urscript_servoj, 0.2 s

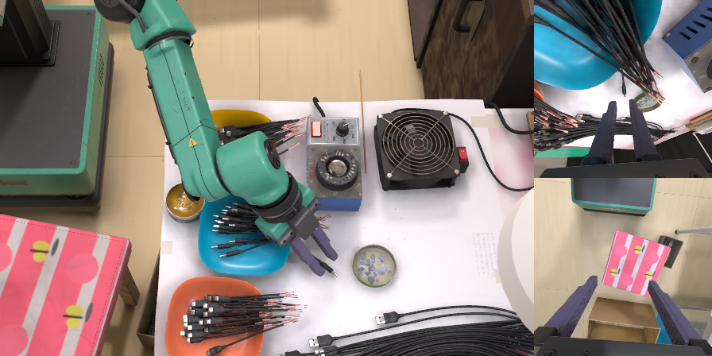R joints 115 6 -87 85 114 -97 82, 420 73 124, 0 0 -100, 0 100 0, 80. L joints -57 130 23 50 107 -53 40, 538 647 44, 27 46 -85, -74 66 12, 19. Torso joints 327. Camera 925 549 1100, -44 1 -90, 1 100 1
servoj([2.0074, 0.1008, -1.5137, 1.4908, 1.9981, -1.6975, 1.4301]) # right
rq_move(0) # right
servoj([-0.9964, 2.2645, 0.3960, 0.8781, 1.8621, -0.9303, 0.6992]) # left
rq_move(195) # left
set_torso([0.327])

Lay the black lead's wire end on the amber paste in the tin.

servoj([2.0065, 0.0990, -1.5146, 1.4888, 1.9977, -1.6978, 1.4294]) # right
servoj([-1.0208, 2.2673, 0.4105, 0.8528, 1.8734, -0.9285, 0.6895]) # left
